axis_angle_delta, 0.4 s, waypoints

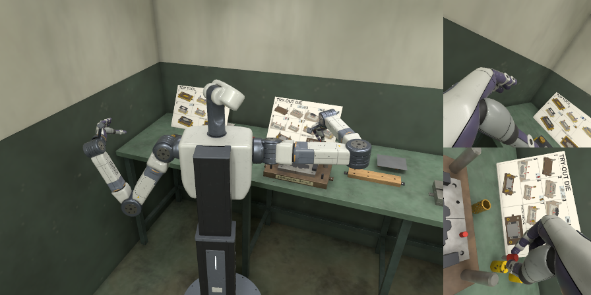R 458 -509 197, 16 -34 -93, 89 45 0, 2, tips 15 34 124, 16 57 125, 7 45 63, -10 43 56, -22 42 51. L 268 519 355, 84 -49 -23, -54 -79 -28, 96, tips 15 12 123, 21 -106 124, 4 -106 125, -13 -107 122, -28 -104 102. Base. Camera -1170 -144 1075, 86 9 -50, 9 -100 -3

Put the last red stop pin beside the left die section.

right position: 2.3 9.2 -2.5; rotation: 0.03 0.00 1.00 10.8; gripper: 0.0; thumb: 0.1 0.8 -0.2; index: 0.1 -0.7 -0.2; middle: 0.0 0.0 0.0; ring: 0.0 0.0 0.0; little: 0.1 -0.1 0.1
left position: 0.0 0.0 0.0
base: 0.0 0.0 0.0
